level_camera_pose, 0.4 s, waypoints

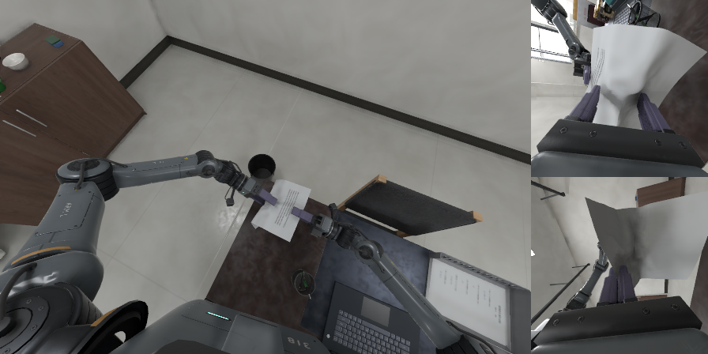R 107 651 117, -90 -11 42, -10 99 5, 6. L 14 682 160, 80 39 -45, -38 92 12, 67. Base. Head 15 69. Camera 1657, 0 93 36, 100 0 0
R527663279410489542490599505006 L504671290580539455462592512067 B500500500 E500500

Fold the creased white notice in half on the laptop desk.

R527663279410489542490599505000 L505670289583532455469594510059
